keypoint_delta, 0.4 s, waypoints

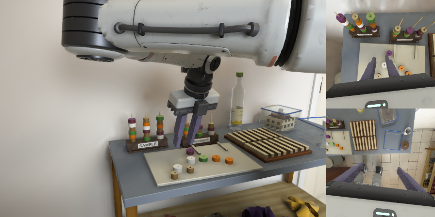R 521 44 651, 0 100 0, 99 0 14, 128. L 59 274 642, -15 94 31, 89 -1 45, 35. Base. Camera 343, 0 26 96, 100 1 0

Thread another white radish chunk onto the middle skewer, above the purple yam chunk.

R500500500500500500500500500 L482517438489502499495501488
